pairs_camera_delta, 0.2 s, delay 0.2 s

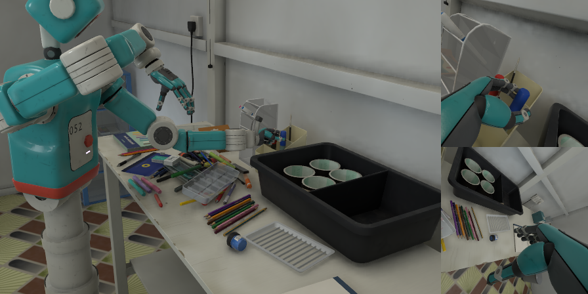R -100 -84 967, 0 94 34, 96 10 -27, 63, tips 10 -8 81, 14 69 82, 3 70 83, -8 70 80, -19 69 68. L 184 -29 1306, 98 20 6, -2 35 -94, 23, tips 10 -14 82, 16 -48 83, 4 -47 82, -7 -26 43, -14 -26 39. Camera 541, 0 -94 -34

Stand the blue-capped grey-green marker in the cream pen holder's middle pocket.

R: rotation rx=+0.0 ry=+0.0 rz=-0.1 | L: position x=-15 y=-26 z=-9 grip=+10 thumb thumb_x=+0 thumb_y=+5 thumb_z=+0 index index_x=+0 index_y=-5 index_z=+0 middle middle_x=+1 middle_y=-5 middle_z=+0 ring ring_x=+0 ring_y=+0 ring_z=+0 little little_x=+0 little_y=+0 little_z=+0
